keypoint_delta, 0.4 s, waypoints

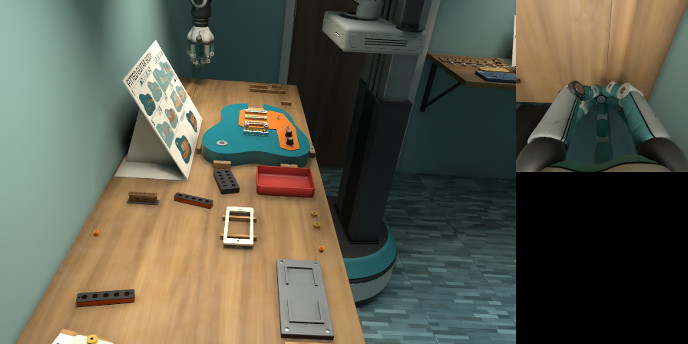R -202 502 1785, -1 100 0, -63 -1 78, 12, tips 0 -14 146, 12 -4 147, 7 11 146, -8 13 147, -15 -5 147. Base. Camera 600, 4 49 87, 100 -7 0

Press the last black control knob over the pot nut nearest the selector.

R582496374495501512509501491t500513492i482506488m491487490r511482488l517506489 B500500500
